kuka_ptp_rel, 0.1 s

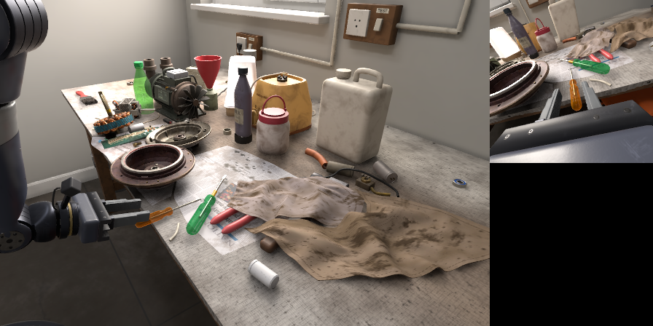R joints 33 74 118 147 83 -6, 479 -133 42, 96 1 -28, 1 -100 0, 41. Torso joints 505. Base. Camera 356 -702 461, 50 71 -49, 82 -57 0

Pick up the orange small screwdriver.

PTP_REL {A1 0.23, A2 3.67, A3 -2.79, A4 -1.03, A5 4.34, A6 -0.63}
GRIP(39.3)
